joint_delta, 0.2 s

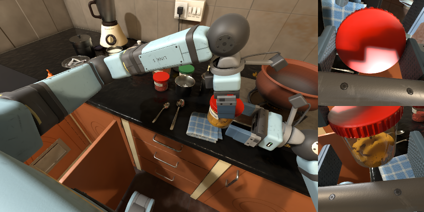R joints 18 25 -27 123 -86 53 -45, 462 -57 180, 9 100 -3, 100 -9 0, 94. L joints 72 19 -64 114 -100 97 6, 465 -15 227, 4 -31 -95, -99 -12 0, 86. Torso joints 285. Camera 140 35 495, 62 30 -73, 44 -90 0

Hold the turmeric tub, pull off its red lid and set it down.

R517475468490461486520500 L500500500500500500500496
